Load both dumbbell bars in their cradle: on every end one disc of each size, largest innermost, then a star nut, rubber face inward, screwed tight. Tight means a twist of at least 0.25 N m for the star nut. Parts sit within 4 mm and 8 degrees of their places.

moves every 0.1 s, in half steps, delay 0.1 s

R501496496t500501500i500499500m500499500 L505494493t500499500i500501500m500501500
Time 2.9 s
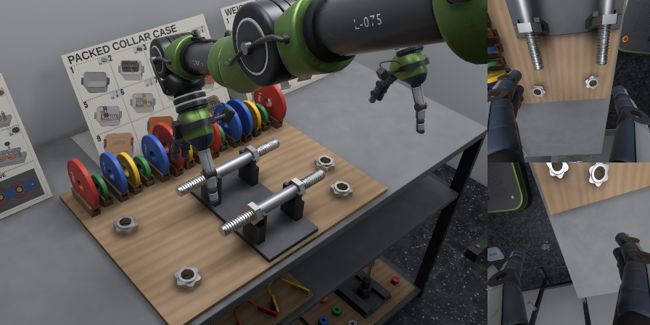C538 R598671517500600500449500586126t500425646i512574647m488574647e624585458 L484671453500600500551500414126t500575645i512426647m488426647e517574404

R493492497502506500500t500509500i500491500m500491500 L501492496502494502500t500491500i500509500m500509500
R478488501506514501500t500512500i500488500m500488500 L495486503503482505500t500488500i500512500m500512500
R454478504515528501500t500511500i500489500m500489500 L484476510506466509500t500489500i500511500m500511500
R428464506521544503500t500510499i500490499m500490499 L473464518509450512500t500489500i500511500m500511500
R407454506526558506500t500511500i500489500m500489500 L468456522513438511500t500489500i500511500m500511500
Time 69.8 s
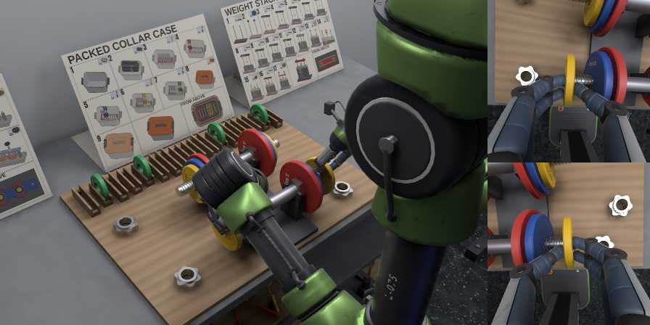C538 R553687484469592522573508568008t500487645i512512647m488512647e637663421 L502686439482592534577492563008t500513645i512488647m488488647e554663349

R503492497471482533500t500500499i500501499m500500499 L503492497529518467500t500500499i500500499m500500499
R503492497471482535500t500497499i500503499m500503499 L503492497529518465500t500503499i500497499m500497499
R503490497471480535500t500487500i500511500m500512499 L503492495529518465500t500512500i500489500m500488499
R503488495471482535500t500492500i500506500m500506499 L505488497529518465500t500507500i500494499m500494499
R500486490473482533500t500488500i500511500m500511499 L510486498527518467500t500511501i500489500m500489500
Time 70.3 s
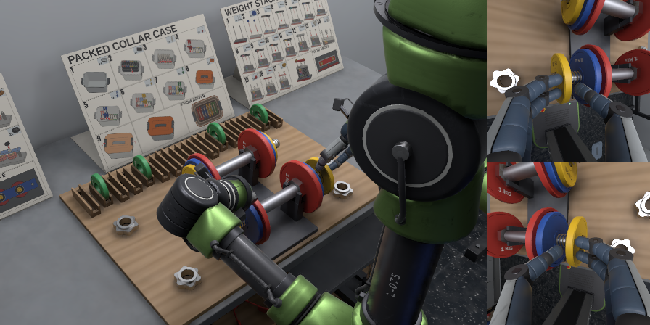C538 R553685483449586501560535572017t500483645i512517646m488517647e634664422 L503685439506586551579465550017t500517645i512483646m488483646e553664352

R496484484476486528500t500495501i500504501m500504500 L515484501524516472500t500505500i500496500m500496500
R494488481484490520500t500489500i500511500m500511500 L519490504518510480500t500512500i500489500m500489500
R491496477t500483500i500518500m500517500 L522496507t500518500i500483500m500483500
R483500471t500483500i500521499m500521499 L530500514t500517500i500479499m500480500
R472502467i500519499m500519499 L536502523t500512500i500481499m500482500
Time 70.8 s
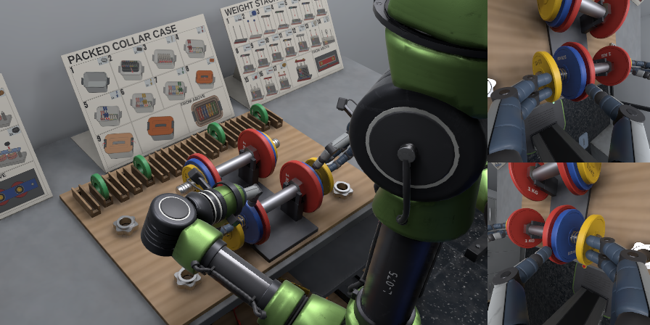C538 R551683479435574484546555570056t500463645i512536647m488535647e633664424 L506683440526574562575444536055t500537645i512464647m488465646e551664354

R465500465i500513498m500510499 L540500530i500486499m500493500
R462500466i500507499m500504500 L540500532m500498500
R467500471i500502500m500499501 L535500527i500498500m500502500
R474500477i500498501m500497501 L527498521i500506501m500503500
R484498485i500493501m500496501 L517498513i500508501
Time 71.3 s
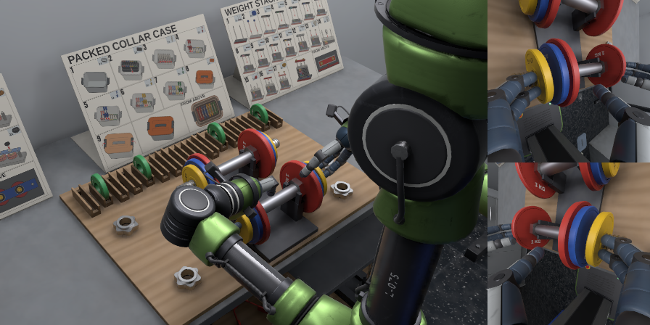C538 R545683473435574484546555570079t500455645i512553645m488550646e634664422 L513683445526574562575444536078t500545645i512448646m488452646e552664352

Ri500492501m500495501 Lm500504500
R499498496i500493501m500494501 Li500506500m500505500
Ri500493501m500493500 Li500506500
Ri500492501m500492500 Li500507500m500507500
Ri500492500m500492500 Li500507500
R505492505i500491500m500492500 L493492495i500508500m500508500
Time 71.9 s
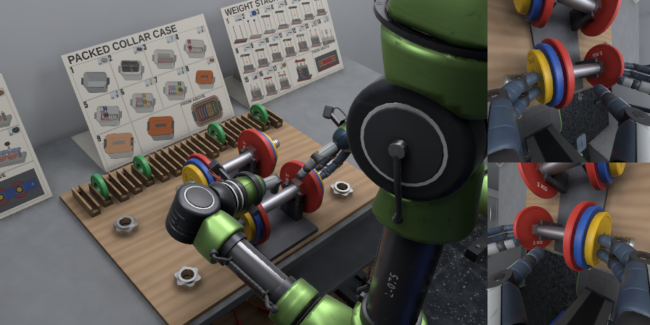C538 R544683472435574484546555570076t500455645i512548647m488548647e635664422 L514683447525574562575444536076t500545645i512452646m488452646e553664351

R513478520i500491500m500491500 L472478486500500500500i500509500m500509500
R506468544502502498500t500508500i500499500m500499500 L442470486497498505500t500491500i500501500m500502500
R487462569508506492500t500512500i500504500m500503500 L412472499490494510500t500488500i500497500m500497500
R460466589511510485500t500512500m500506500 L387484519485492516500t500488500
R436472600515512482500t500512500 L375498538482490520500t500488500i500497500
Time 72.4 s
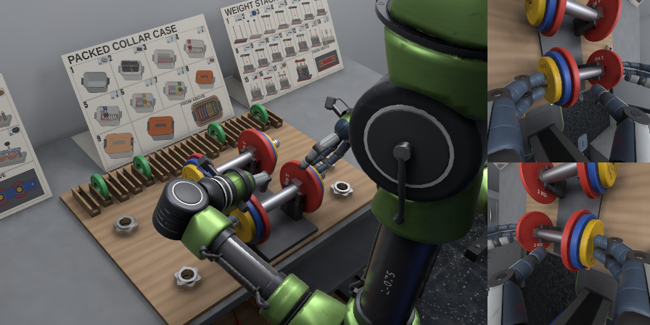C538 R545680476435575484546555570068t500458646i512543647m488543647e632664426 L509680445524575562575445537067t500541645i512457646m488458646e549664355

R421478604516512480500t500512500 L370510550481488523500t500488500
R413484604516512480500t500512500 L371518556481488525500t500488500
R410490602518512480500t500502499i500496500m500496500 L371520558481488525500t500498499i500505500m500505500
R408496603518514480500t500509497i500487500m500487500 L374522561482488522500t500492497i500513500m500513500
R408506601518514480500t500503500i500493500m500493500 L373524563482488522500t500497500i500508500m500508500
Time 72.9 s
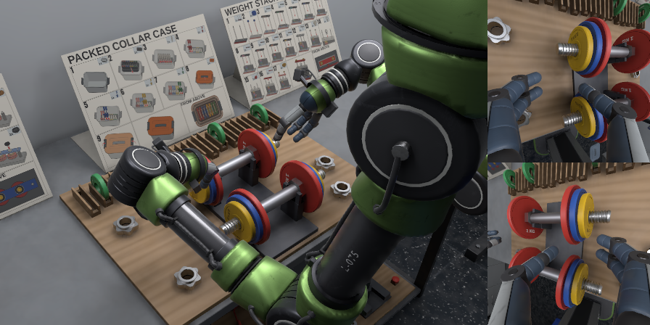C538 R531676496445583496558541570054t500477646i512548647m488548647e618662445 L484681453510584553579461548052t500523645i512453646m488454646e531662368

R407516599518514480500i500488500m500488500 L373526563482488522500i500512500m500512500
R409532596520512479500i500488500m500488500 L373528563482488522500i500512500m500512500
R410546592521510477500i500488500m500488500 L375528563482488522500i500512500m500512500
R415558589521510477500i500488500m500488500 L375526565483488524500i500512500m500512500
R418566584523510476500t500501500i500491500m500491500 L377526564483488524500t500496499i500502500m500502500
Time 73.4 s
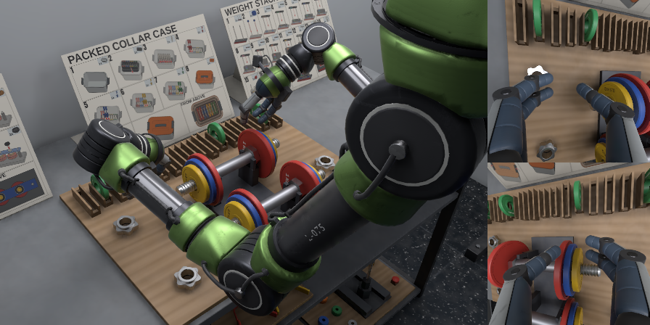C538 R510680519460591513570521569033t500480645i512530647m488530647e601653461 L454688467492591540579481559031t500520645i512471647m488472646e513653382

R429564575522510479500t500511496i500493498m500493498 L386524558484490522500t500486495i500509498m500508498
R440554563518508482500t500501500i500497500m500497500 L404520548485492518500t500501500i500505500m500504500
R460538542513504487500t500503499i500496499m500496499 L434514533491494514500i500504500
R481520523t500507497i500491498m500491498 L465506518t500506502i500499501m500499501
R495508507t500498501i500499500m500499500 Lt500493497i500505498m500505498
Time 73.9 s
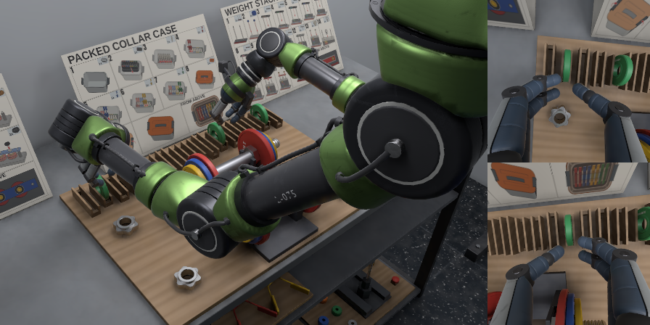C538 R496692534474593526575502566020t500484644i512521646m488521646e586642471 L432693478478593529576498565019t500516644i512481646m488480646e498640395

Rt500494502i500500501m500500501 Lt500501501i500501501m500501501
Rt500492503 Lt500497499i500504499m500504499
L502498500500500500500t500506502i500499501m500499501
hold
hold
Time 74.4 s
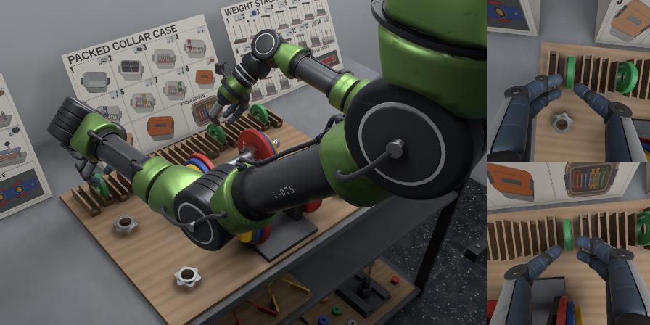C538 R495693535475593528575500566021t500481645i512519646m488519646e585640471 L430693479475593529576500566016t500516644i512483646m488483646e498638396

hold
hold
hold
R502498500 L504496499
hold
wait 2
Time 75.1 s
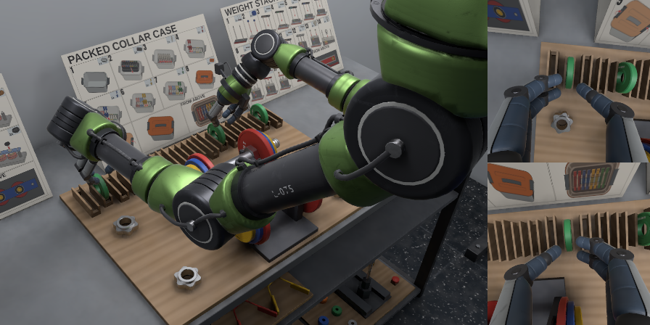C538 R495693535475593528575500566021t500481646i512519647m488519647e585640472 L430693479476593529576500566021t500520645i512482646m488482646e498638396

hold
R500510502500502500500 L500510502
R497522507 L497522507
R494534510 L492534510
R492538512 L492538512
R494532510 L492532510
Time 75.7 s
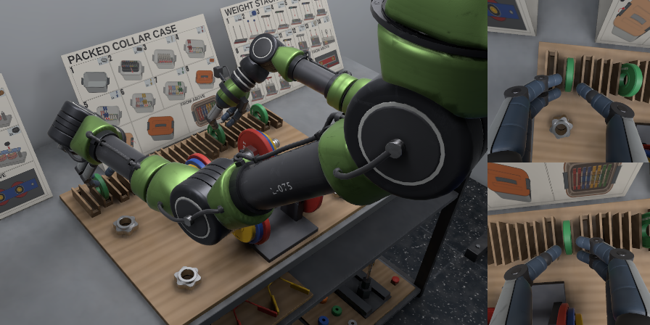C538 R494697536476593528576500565021t500481646i512519647m488519647e584639472 L429697480476593528576500566021t500520645i512482646m488482646e497637398

R495524507t500504500i500496500m500496500 L495524507t500497500i500504500m500503500
R498514502t500505500i500495500m500495500 L498514502t500496500m500504500
R500508502t500505500i500495500m500495500 L500508500t500496500i500505500m500504500
Rt500505500i500495500m500495500 Lt500496500i500505500m500504500
Rt500505500i500495500m500495500 Lt500496500i500505500m500504500
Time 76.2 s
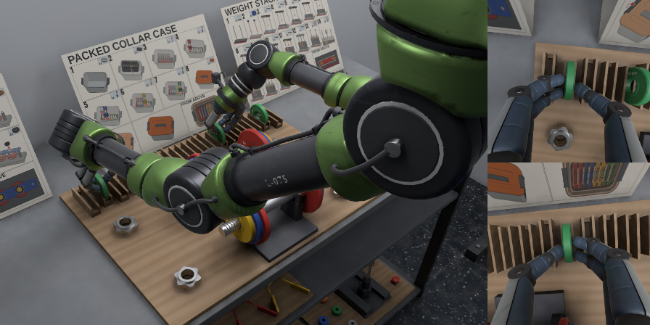C538 R493702538476593528576500565012t500485646i512514647m488514647e582637474 L428702482476593529575500566013t500516645i512486646m488485646e494633400

Rt500501500i500495500m500495500 Lt500496500i500505500m500504500
Rt500502500i500499500m500499500 Lt500501500i500501500m500504500
Rt500511495i500493497m500493497 Lt500501500m500505500
Rt500521489i500486493m500486493 Lt500494498i500505498m500503499
R502490498t500527484i500481490m500480490 Lt500483493i500512495m500510496
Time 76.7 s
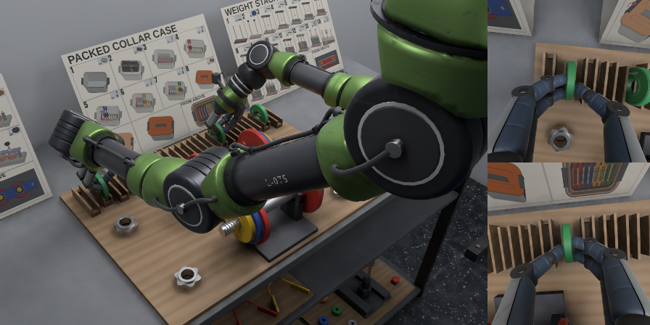C538 R493702538476593528576500565008t500487646i512511647m488511647e582636475 L428702482476593529575500566009t500515646i512489647m488489647e494633400

R502474500t500525486 Lt500475487i500519491m500516492
R506458499i500480490 Lt500475486i500520490m500518490
R510444498 Li500521490m500519490
R524444490 L503484497
R547450483 L503464497t500477488
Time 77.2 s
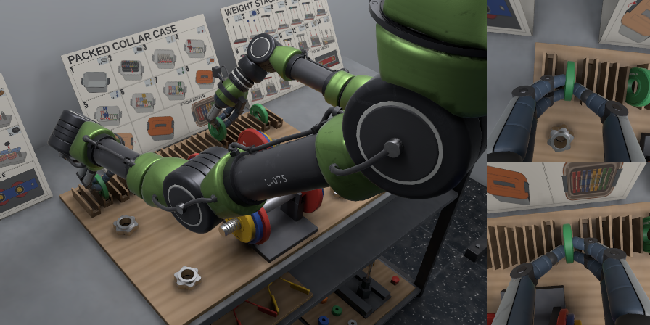C538 R493696538476593528576500565005t500489644i512511646m488511646e583637474 L428702482475593528575500566005t500512644i512490646m488490646e494633400

R574462473 L513444493
R593470469502500500500 L531434485
R605478464 L561438472
R608482461502498500500 L595452458
R608486459 L619466447
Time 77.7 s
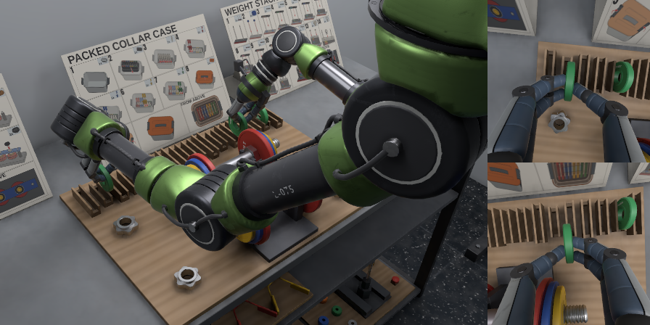C538 R509690533476593529576500565005t500489644i512511646m488511646e594648467 L433692479475593529576500566005t500511644i512490647m488490646e499639397

R607488457 L632478440
R600492451 L638484438
R591496439 L639490436
R573500434 L630494442
R554504439498502500500 L612500452
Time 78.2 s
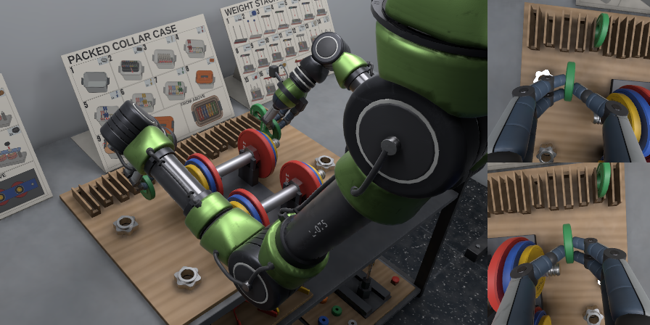C538 R529688523475592529575499566005t500489644i512511646m488511646e608657456 L459688468475593529576500566005t500511644i512490647m488490646e519655383

R533504454 L581502468
L547502481
Rt500523488m500480490
hold
hold
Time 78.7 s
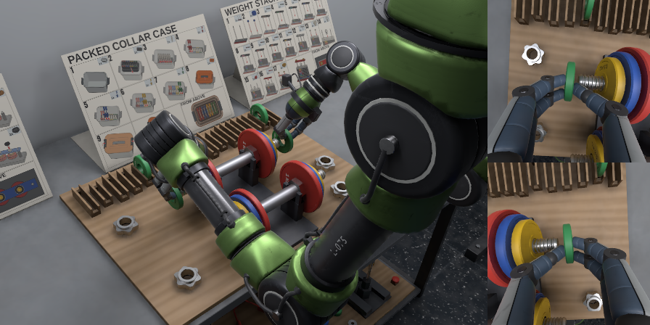C538 R534689516475593529576500565005t500489644i512511646m488511646e614661448 L472689463475593529576500566005t500511644i512490647m488490646e530660375

hold
R497496495503500495500 L504496501497498505500
R492496492506500492500 L507496505494496508500
R487496489506500492500 L510498510
R487496489 L512498510t500478489i500522489
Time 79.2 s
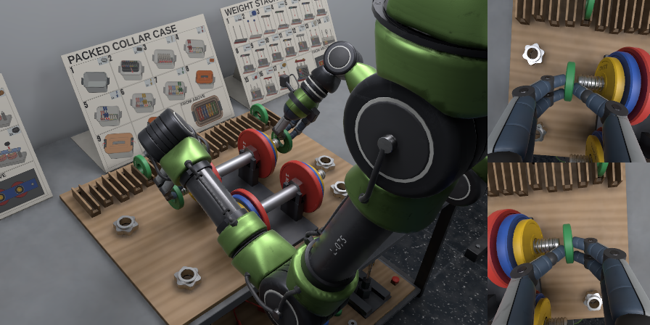C538 R533689516477593529576498565005t500489644i512511646m488511646e614660448 L473689463474593527575502566005t500511644i512490647m488490646e530660375

R489496486500498502500 L514498509502500500500
R489496488497498505500 L514496509505502495500
R491498488492494510500 L512498508508506490500
R492500492487492515500t500517492i500484493m500484493 L510500506513508485500t500483492i500517492m500515493
R499498496481490523500t500506498i500494498m500494498 L504498501520512479500t500494498i500506498m500505498
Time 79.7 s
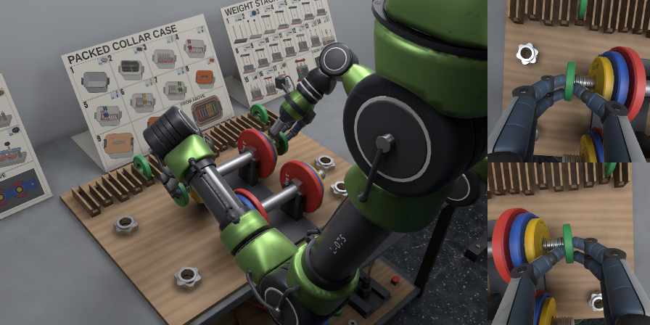C538 R531689514476593528575499567005t500489644i512511646m488511646e613660448 L475689466476593528576500565005t500512644i512490646m488490646e530660376

R502496500476488530500t500499500i500501500m500501500 L503496497526514472500t500501500i500499500m500499500
R506492499471484535500t500498500i500502500m500502500 L503492495529518467500t500502500i500498500m500498500
R506492499469482536500t500501500i500500499m500500499 L503492495531518464500t500499500i500500499m500501500
R506492499469482536500t500500499i500500499m500500499 L501490494531520464500t500500499i500500499m500500499
R506492499469482536500t500497499i500503500m500503500 L503490493531520464500t500503499i500497499m500497499
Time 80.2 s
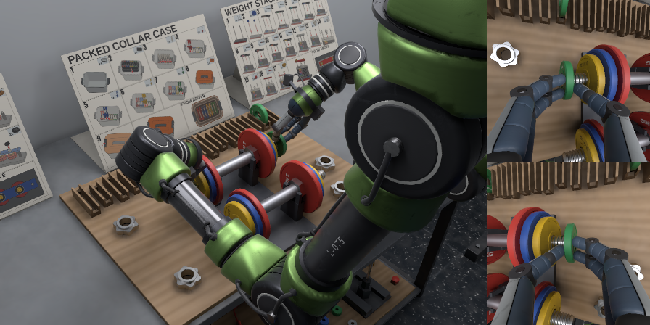C538 R530688513455589508565527571010t500486645i512513647m488513647e615660451 L476688466498589546579473555010t500514645i512487647m488487647e527660374

R505486495469482538500t500486500i500513500m500514500 L505486495531520464500t500514499i500485499m500486499
R502482489471482535500t500492500i500507500m500507500 L510482498529518465500t500508500i500493500m500493500
R496480484477486528500t500489501i500510500m500511500 L516480500523514472500t500511501i500489500m500489500
R493480479485490518500t500496500i500504500m500503500 L522478505
R491482479t500489500i500511500m500511500 L522482505506504492500t500513501i500487500m500487500
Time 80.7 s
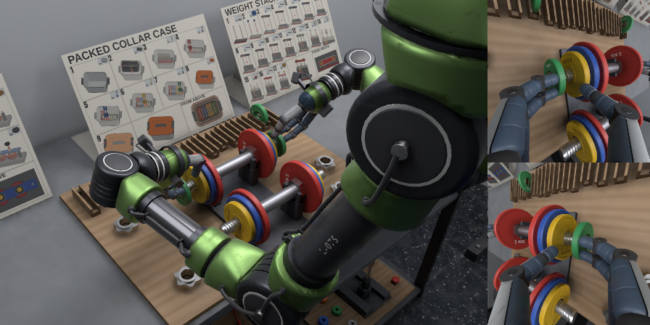C538 R530685511436576486548553570033t500475645i512524647m488525647e616659456 L478685466524576561576446537033t500526645i512476646m488476646e522658375

R490484482t500483500i500519499m500516500 L522486507t500519501i500480500m500481501
R485490479t500483500i500523499m500517500 L523492511t500515500i500479499
R476494477i500514499 L529494518i500487500
R471498472i500504500 L532498526i500497500
R469498470 L535498527
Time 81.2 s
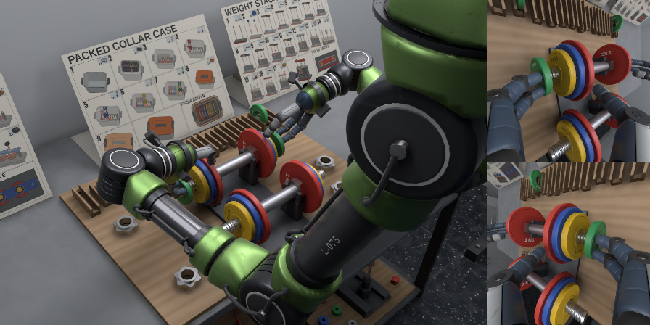C538 R527683508435574483545556570070t500457646i512546646m488542647e615659455 L482683468526574562575444535072t500544646i512454646m488457647e523659375

R472500474m500501500 L530500524i500503500m500500499
R479500478 L525498519
R486498485i500499500 L517498511
R494498491 Lm500501500
Rm500498500
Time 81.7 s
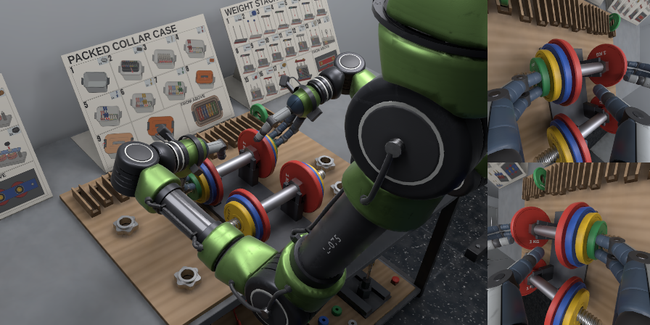C538 R522683503435574483545556570073t500455645i512546646m488546647e614659453 L487683473526574562575444536074t500545645i512454646m488454646e525659375

Ri500497500 L504500501i500504501m500504501
Ri500496500m500496500 Li500505501m500505501
Ri500495500m500495500 Li500506501m500506501
Li500507500m500507500
R505494505i500494501m500494500 L498494498i500507500m500507500
R518484518500500500500 L486484491500500500500i500507500m500507500
R526478543503502495500t500508500i500499500m500499500 L469474497497498505500t500491500i500501500m500501500
R527478568511508487500t500512500m500502500 L453470509490492512500t500488500i500498500m500498500
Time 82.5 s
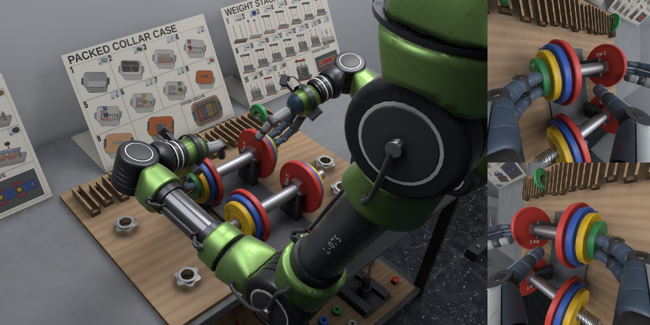C538 R522682504435574483546555570072t500455645i512544647m488544646e614659453 L487682473525575562575445536072t500545645i512456647m488456647e525659375

R520490590518512480500t500512500i500503500 L441478530484488518500t500488500i500496500m500496500
R512504608523514474500t500512500i500502500 L431490548479484523500t500488500i500497500m500497500
R504518620524516470500t500512500 L423506560476484528500t500488500
R499528623526516470500t500512500m500501500 L423520567474484530500t500488500
R495534624528516469500t500502499i500495500m500495500 L425532566474484532500t500496499i500507500m500507500
